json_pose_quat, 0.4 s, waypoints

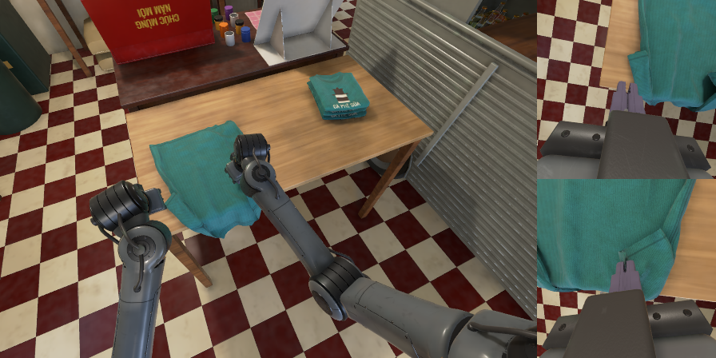R 652 -201 846, 33 7 -94, 13 -99 -3, 2. L 631 52 942, 49 -7 -87, -14 -99 0, 5. Base. Head -32 56. Camera 220 -38 1508, 47 -30 -83, -53 -85 0
{"right": {"position": [0.652, -0.201, 0.846], "rotation": [0.025, -0.983, -0.061, -0.170], "gripper": 0.002}, "left": {"position": [0.631, 0.052, 0.942], "rotation": [0.018, 0.964, -0.069, 0.257], "gripper": 0.005}, "base": [0.000, 0.000, 0.000], "head": [-0.560, 0.976]}

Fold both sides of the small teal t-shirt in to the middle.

{"right": {"position": [0.649, -0.202, 0.853], "rotation": [0.022, -0.982, -0.057, -0.179], "gripper": 0.000}, "left": {"position": [0.632, 0.054, 0.942], "gripper": 0.007}}
